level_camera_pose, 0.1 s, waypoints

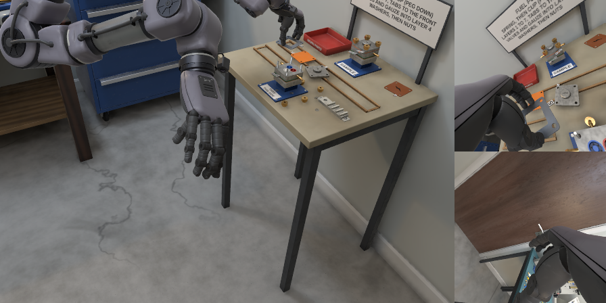R -44 506 564, -36 87 -34, 56 -10 -82, 96, tips 15 -12 123, 26 105 124, 5 106 125, -16 106 122, -40 102 103. L 229 667 1329, 1 100 1, -70 2 -72, 52, tips 14 -14 124, 24 -80 125, 5 -83 125, -12 -43 56, -28 -40 51. Base. Camera 797, 2 66 75, 100 -3 0
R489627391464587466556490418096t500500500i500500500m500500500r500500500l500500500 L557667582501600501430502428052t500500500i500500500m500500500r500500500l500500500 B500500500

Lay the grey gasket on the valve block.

R489626391 L557664578502600501413502451038t502483497i499507499m500508498l500501501
